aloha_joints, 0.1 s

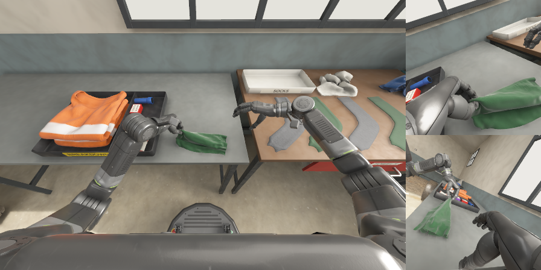R joints 40 47 -36 82 117 -62 -60, 504 -189 86, 3 52 -85, 37 79 49, 88, tips 15 -5 125, 21 98 126, 4 98 125, -13 98 122, -28 97 106. L joints 23 25 -25 122 27 -81 44, 453 103 71, 4 -35 -94, -100 5 -6, 0, tips 15 -45 122, 21 -58 126, 4 -52 124, -13 -50 122, -27 -52 110. Torso joints 282. Base. Head 0 52. Camera 90 -1 562, 58 0 -82, 0 -100 0
[0.395, 0.444, -0.445, 2.131, 0.467, -1.416, 0.759, 0.00, 0.015, -0.045, 0.122, 0.021, -0.058, 0.126, 0.004, -0.052, 0.124, -0.013, -0.050, 0.122, -0.027, -0.052, 0.110, 0.704, 0.812, -0.626, 1.436, 2.040, -1.079, -1.054, 0.91, 0.015, -0.005, 0.125, 0.021, 0.098, 0.126, 0.004, 0.098, 0.125, -0.013, 0.098, 0.122, -0.028, 0.097, 0.106, 0.282, 0.000, 0.000, 0.000, 0.002, 0.908]

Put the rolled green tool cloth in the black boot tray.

[0.399, 0.445, -0.442, 2.135, 0.471, -1.422, 0.760, 0.00, 0.021, -0.082, 0.097, 0.020, -0.032, 0.113, 0.005, -0.042, 0.119, -0.013, -0.050, 0.122, -0.027, -0.052, 0.110, 0.710, 0.888, -0.699, 1.587, 1.933, -0.914, -0.848, 0.91, 0.015, -0.004, 0.125, 0.021, 0.098, 0.126, 0.004, 0.099, 0.125, -0.013, 0.099, 0.122, -0.027, 0.099, 0.105, 0.282, 0.000, 0.000, 0.000, 0.001, 0.908]
